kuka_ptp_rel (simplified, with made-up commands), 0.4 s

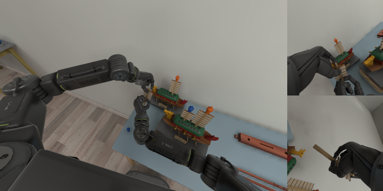R joints 28 6 -80 92 -65 -65 13, 488 98 218, 93 -36 -7, 37 90 22, 0, tips 17 29 90, 18 46 91, 5 38 53, -9 36 47, -18 35 42. L joints 62 51 -68 119 59 -58 48, 488 85 290, -8 -28 -96, -90 42 -5, 11, tips 12 -23 104, 13 -56 105, 5 -37 62, -8 -33 55, -18 -33 50. Torso joints 851. Base. Head 15 52. Camera 126 21 714, 59 15 -79, 25 -97 0

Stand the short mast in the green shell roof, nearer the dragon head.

R: GRIP(0.3)
L: PTP_REL {A1 -0.07, A2 0.15, A3 0.02, A4 0.00, A5 0.07, A6 0.11, A7 -0.14}
L: GRIP(10.1)
